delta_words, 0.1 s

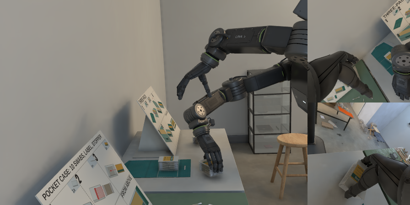R 188 488 1181, -3 100 6, 45 7 -89, 80, tips 14 -8 104, 17 86 105, 4 83 105, -11 83 102, -24 82 89. L 127 207 1118, 0 100 0, 99 0 -15, 81, tips 13 10 103, 18 -89 104, 3 -90 105, -11 -90 102, -24 -88 86. Base. Camera 532, -1 19 98, 100 7 0

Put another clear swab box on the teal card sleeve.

R left 16 up 30 away 16 cw 13 close 15t498520503i500491502m500495500r500499500l500499500 L right 1 tipaway 0
